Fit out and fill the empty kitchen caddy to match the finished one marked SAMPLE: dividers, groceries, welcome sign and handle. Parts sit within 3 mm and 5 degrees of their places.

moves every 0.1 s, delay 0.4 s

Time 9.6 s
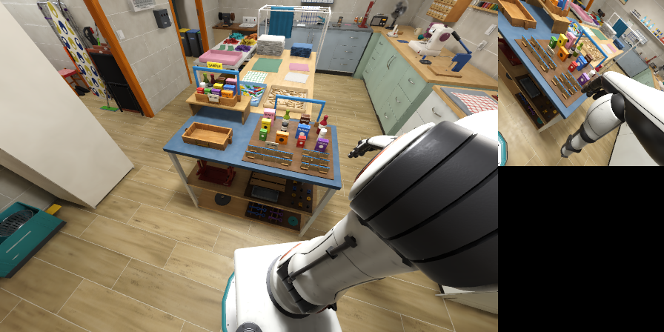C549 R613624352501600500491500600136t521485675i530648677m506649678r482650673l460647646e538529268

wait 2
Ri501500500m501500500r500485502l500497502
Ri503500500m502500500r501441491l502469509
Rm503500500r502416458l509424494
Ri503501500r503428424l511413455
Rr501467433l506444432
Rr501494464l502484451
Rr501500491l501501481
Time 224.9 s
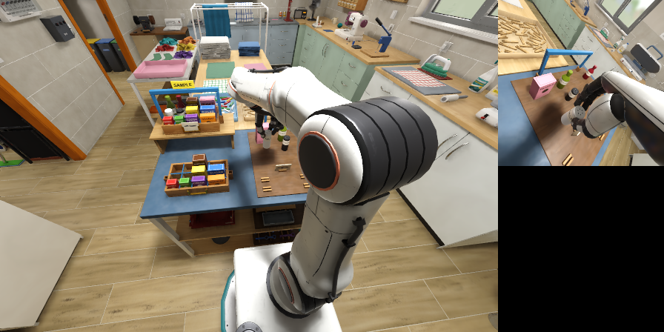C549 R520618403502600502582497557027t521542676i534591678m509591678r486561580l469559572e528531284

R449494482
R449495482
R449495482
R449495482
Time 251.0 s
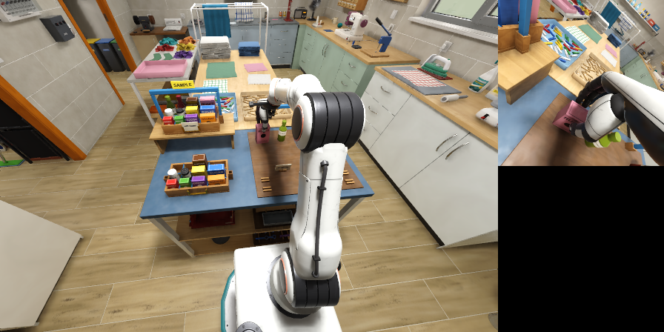C549 R522639446499600502483498598051t521530677i534603678m509603678r486557593l470556584e534543314

hold
Rt500505500i500495500m500495500
Rt500504500i500495500m500495500
Rt500499500i500498500m500495500
Rt500506499i500497499m500497499r500500499l500500499
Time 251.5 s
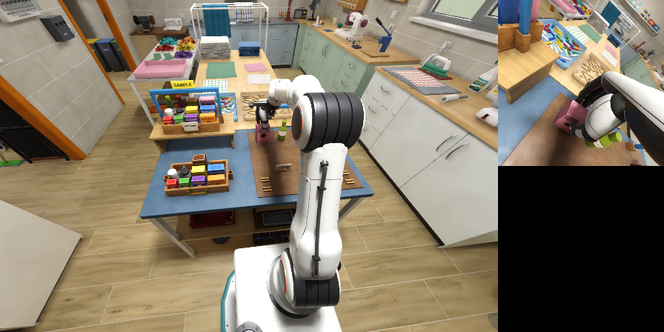C549 R521639446499600502483498598047t521532677i534600678m509601678r486557593l470556584e534543314

Rt501515496i499495498m500495497r500500496l500500496
Rt502522495i499492498m500493497l501500496
R497496496r500500496l501501496
R491492490i499490498m499491497r500500496l501501496
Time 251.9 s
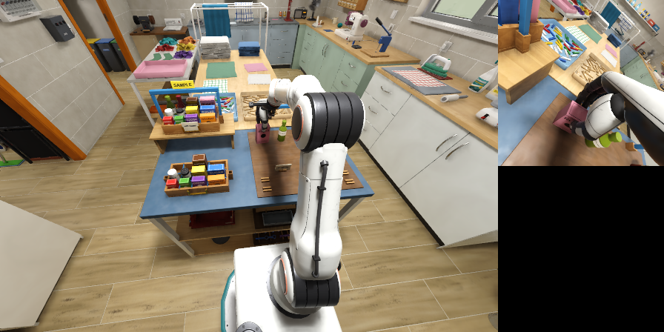C549 R521639446499600502483498598041t521533677i534596678m509596678r486557593l470556584e534543314

R483489481500500499500t501518496m499490497r500501496
R474488472r500501496l500501497
R467486466500501500500r500501496l500501497
R464486463500502500500
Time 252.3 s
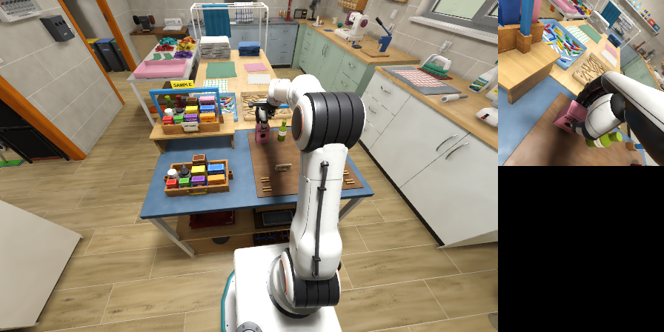C549 R520638444499600502483498598038t522537676i534597678m509597678r486557589l470557580e534543314

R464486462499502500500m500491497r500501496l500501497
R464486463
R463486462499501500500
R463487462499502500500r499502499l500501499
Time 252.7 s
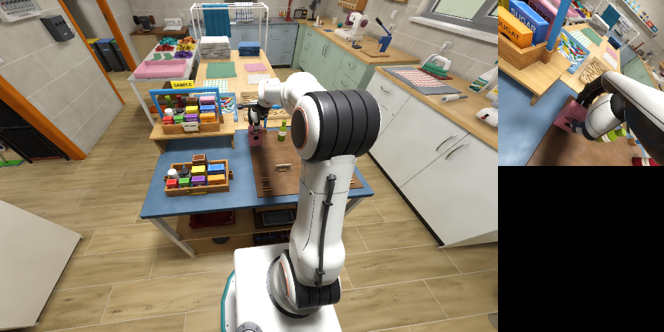C549 R508633433500600503484497599038t522537676i534596678m509596678r486557584l469558576e531538304

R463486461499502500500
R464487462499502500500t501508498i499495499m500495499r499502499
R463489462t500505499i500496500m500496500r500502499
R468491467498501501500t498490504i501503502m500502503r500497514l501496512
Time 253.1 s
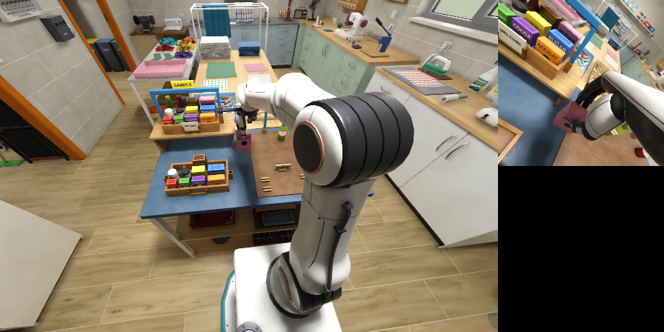C549 R492628417500600503487497599028t522543675i533592677m509592676r486558581l469559573e529533290

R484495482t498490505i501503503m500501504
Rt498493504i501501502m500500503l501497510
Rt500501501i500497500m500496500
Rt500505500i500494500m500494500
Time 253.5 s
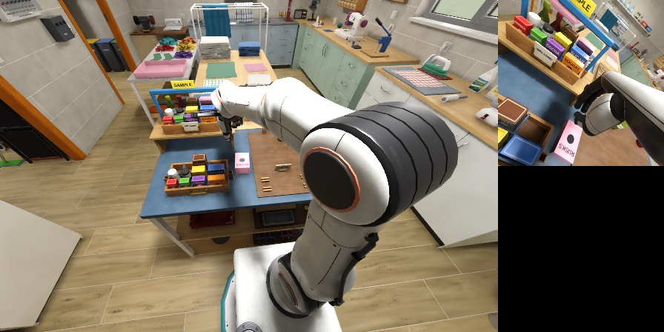C549 R475623401500600503490497599005t523557672i532584676m509584675r486560580l469560573e529530279

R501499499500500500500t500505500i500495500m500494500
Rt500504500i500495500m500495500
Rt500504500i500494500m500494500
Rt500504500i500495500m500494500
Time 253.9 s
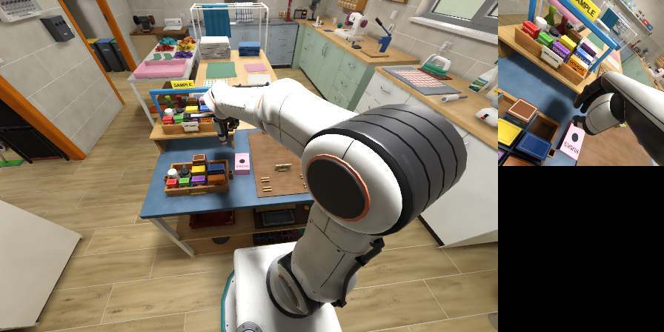C549 R473622399499600502490498599014t521549676i533585678m509584678r486557594l469555585e529530277

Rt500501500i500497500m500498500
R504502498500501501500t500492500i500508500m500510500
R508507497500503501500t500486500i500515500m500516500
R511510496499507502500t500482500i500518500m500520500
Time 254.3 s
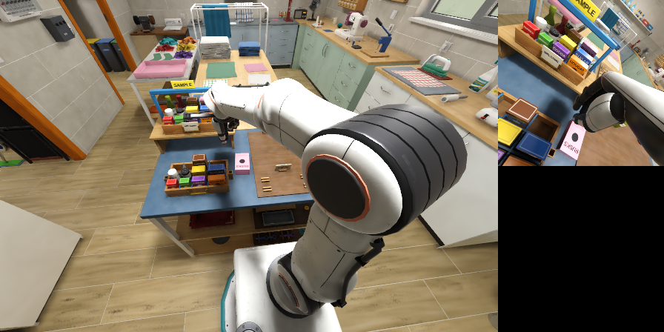C549 R473622399499600502490498599002t521554677i534579678m509577678r486557594l469555585e529530277

R511510496499512503500t500482500i500518500m500518500
R510509496499515505500t500482500i500518500m500518500
R509508496499516505500t500482500i500518500m500517500
R510508496499517505500t500484500i500516500m500516500
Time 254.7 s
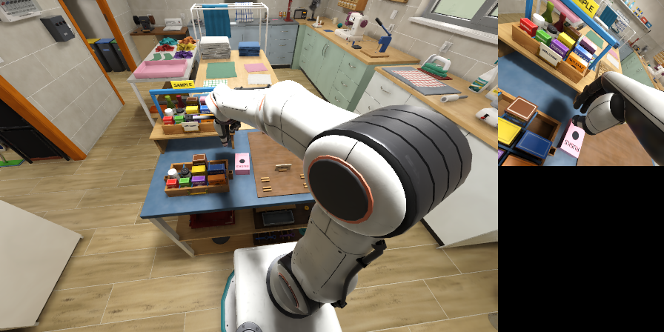C549 R475624398498600502493498600020t521546677i533587678m509587678r486557594l469555585e529530277

R509507496499517505500t500489500
R508507496500517505500
R508507496500517504500
R507507496500517504500
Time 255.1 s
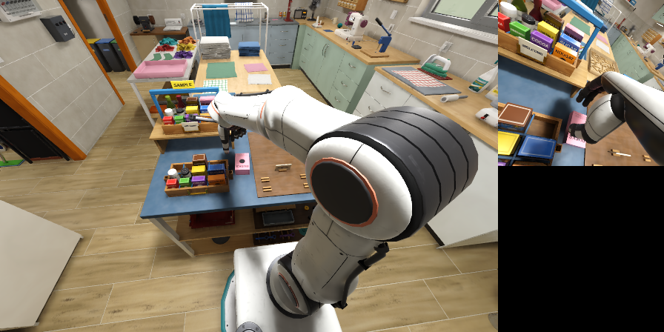C549 R478628396491600501516500599065t521524677i534610678m509610678r486557594l469555585e530530276

R507506496501517505500
R508506496501516505500
R508506496501516505500
R507507496502517505500
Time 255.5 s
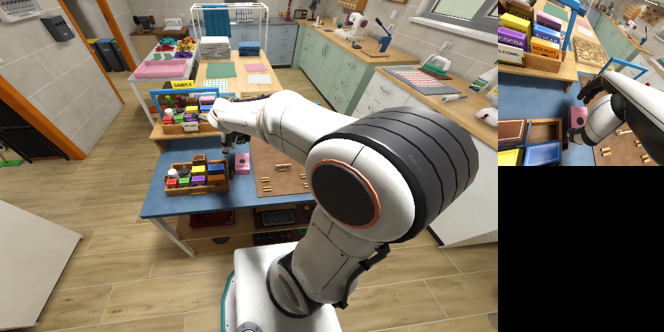C549 R481632395483598505541503591080t521516677i534617678m509617678r486557594l469555585e530530276

R506507496502517504500
R506507495502517504500
R507506495503517504500
R507506495503517504500
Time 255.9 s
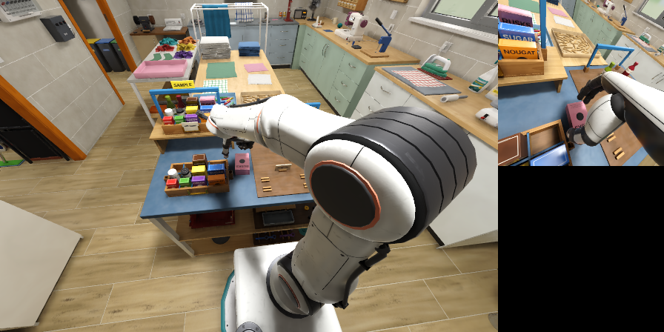C549 R484634394477597512563505578080t521516677i534617678m509617678r486557594l469555585e529530276

R506506496503517504500
R506507496504516504500
R506508495504517504500
R506509494504517503500
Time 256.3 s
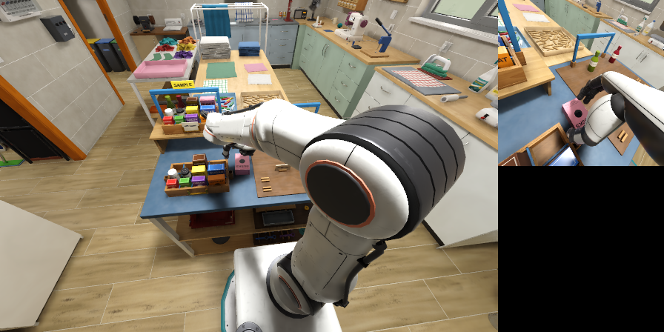C549 R486637392475594522580507559080t521516677i534617678m509617678r486557594l469555585e528530277

R506509495504517503500
R506509495504517503500
R506509495505516502500
R507510496504515502500
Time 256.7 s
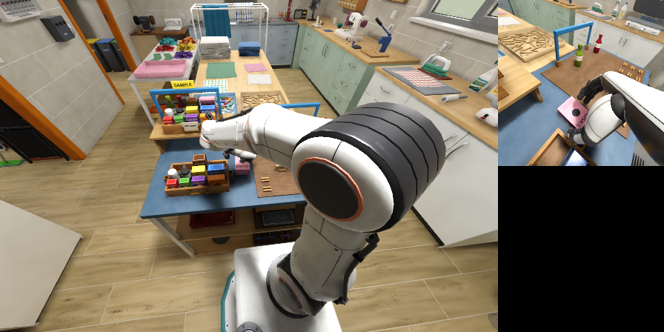C549 R489641391476591534592510537080t521516677i534617678m509617678r486557594l469555585e526530278

R507511495503514502500
R507512496503509501500
R507515496501504500500
R506513497
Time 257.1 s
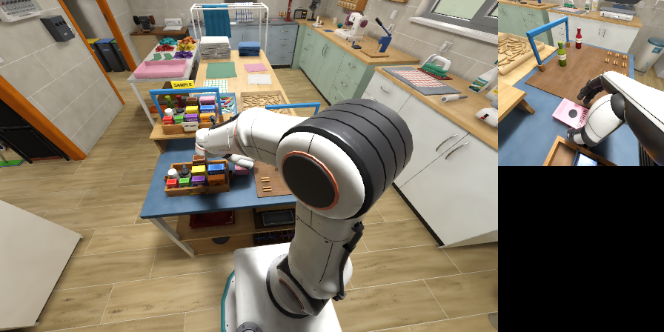C549 R491645390483587546598512514080t521516677i534617678m509617678r486557594l469555585e523531282

hold
hold
hold
hold
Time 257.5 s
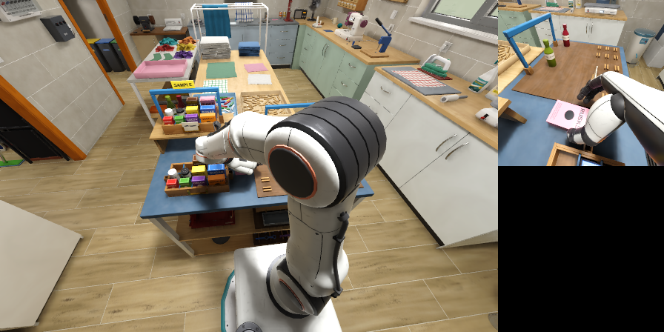C549 R494651389488586550599513502080t521516677i534617678m509617678r486557594l469555585e520532285

R501500500
R502500500
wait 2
R500500500
R499504503
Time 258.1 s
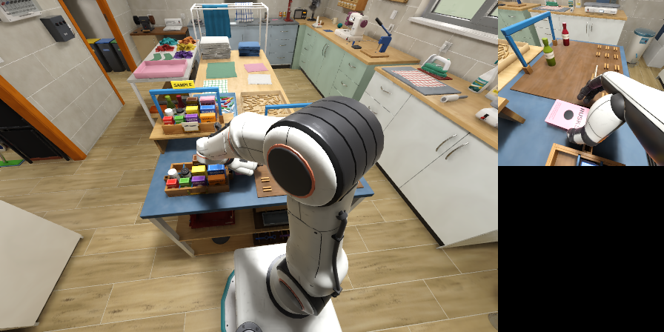C549 R495651389488586550599513502080t521516677i534617678m509617678r486557594l469555585e520533286

R499508505
R498510507
R498510507
R499510507501500501500
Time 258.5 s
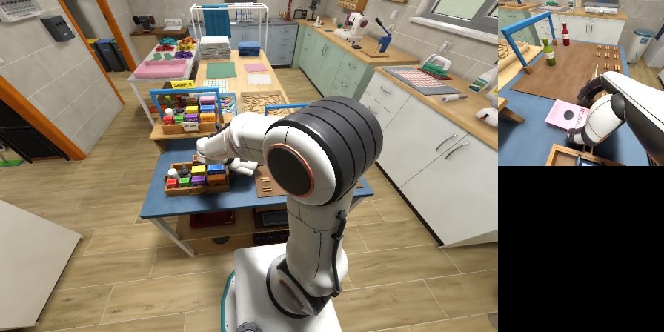C549 R495652389488586550599513502080t521516677i534617678m509617678r486557594l469555585e519533286

R500511506
R500510506
R501508505
R501504503
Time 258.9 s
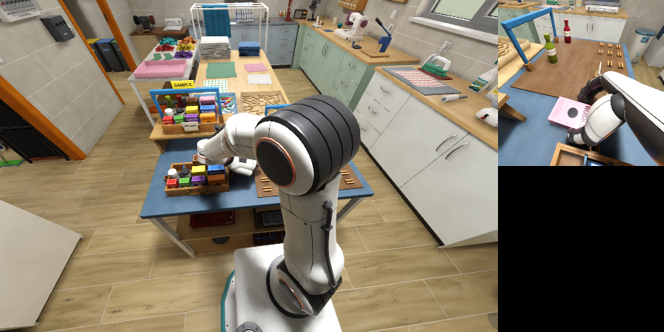C549 R494656392488586550599513502080t521516677i534617678m509617678r486557594l469555585e517534290

R501501500
hold
hold
Rt500504500i500498500m500497500
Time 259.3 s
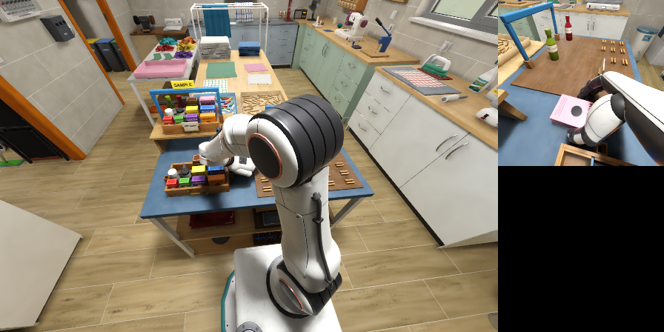C549 R493661395487585550599513502080t521516677i534617678m509617678r486557594l469555585e514536294

Rt500507500i500495500m500495500
Rt500506500
Rt499500500i500495500m500499500
Rt500499500i500495500
Rt500500499i500499500
Rt501509499i500498499m500496499r500501498l501500499
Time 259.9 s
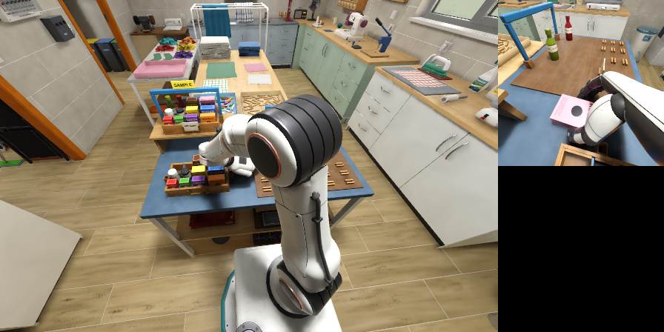C549 R493661395487585550599513502075t521519677i534615678m509615678r486557594l469555585e514536294

Rt501518498i499495499m500492498r500500496l501501496
R501497500t501522498i499491499m500490498r500500496
R502488500t501520498r500500496l501501496
R505479501500499500500t501520498i499489499m500488498r500500496l501501496
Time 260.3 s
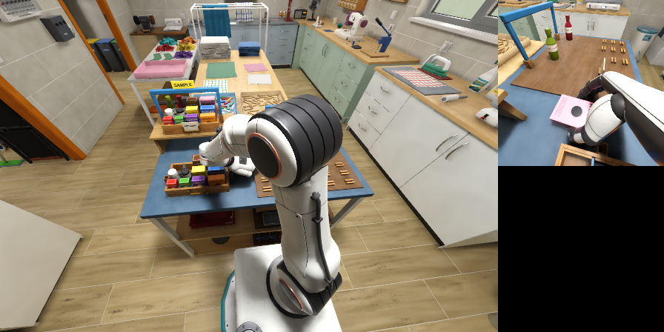C549 R493661395487585550599513502073t521518677i534611678m509614678r486557594l469555585e514536294

R513477504498498500500r500501496
R521480507495497499500r500501496l500501497
R524484509491493499500t501520497r500501496l500501497
R523488509488490498500
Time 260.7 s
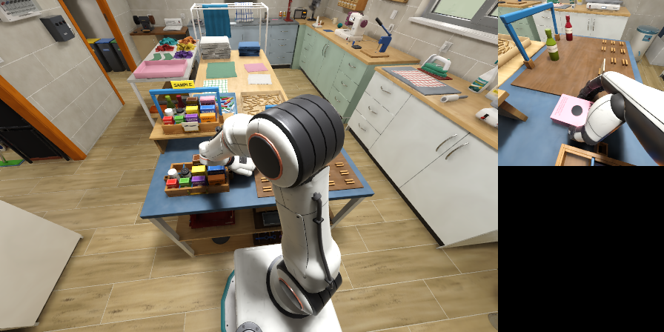C549 R494659395487585550599513502069t521522676i533612678m509613678r486557590l470556581e515536293

R522491509486489497500m499490498r500501496l500501497
R519493509486489497500
R517494509486489496500
R516495509486488495500r499502498l500501498
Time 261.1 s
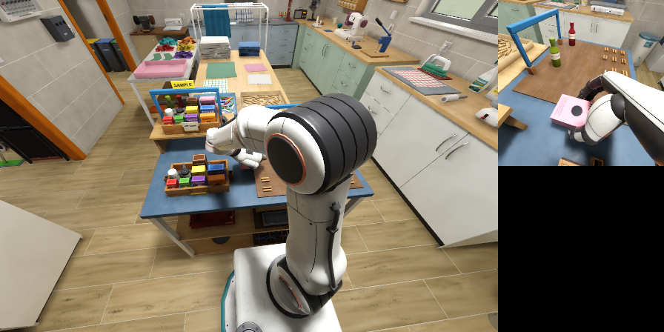C549 R501651397485589543599513508068t521522677i533611678m509612678r486558585l470558576e521533289

R515496508487488494500
R515496508487489494500
R513496507487489494500
R513496507487488493500
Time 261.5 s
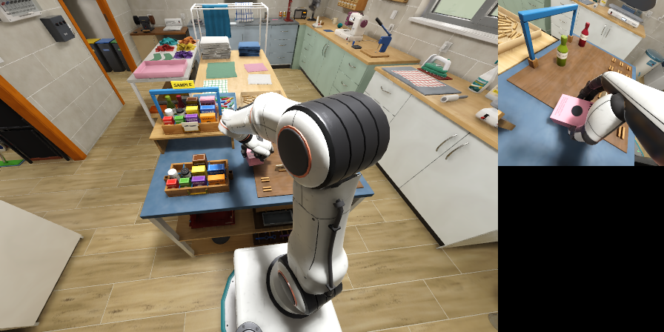C549 R509648400483597520597512522068t521522677i533611678m509612678r486558581l469559573e524534292

R512497507488488492500
R512498507488489492500
R512498506489489492500
R512498506489488491500
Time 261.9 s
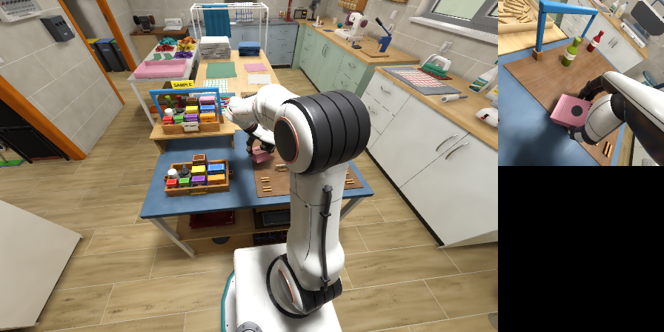C549 R515647402490599497593511536068t521522677i533611678m509612678r485560579l469560572e523536299

R511498505489488490500
R511498506490489490500
R511498505490489490500
R511499505490488489500
